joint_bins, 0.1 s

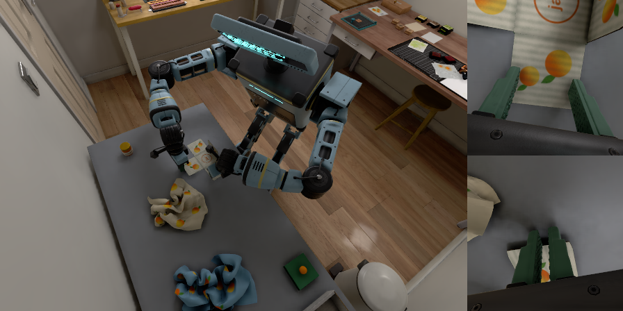R joints 118 33 -92 91 -93 79 -106, 568 -140 20, 5 10 -99, -28 -95 -11, 9. L joints 113 23 -90 97 94 -70 -38, 476 -8 16, -12 -35 -93, -94 33 0, 55. Torso joints 328. Base. Camera 861 332 930, -45 -31 -84, -62 79 5

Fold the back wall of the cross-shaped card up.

132 126 128 129 129 135 131 22 128 128 128 128 128 128 128 130 128 128 128 128
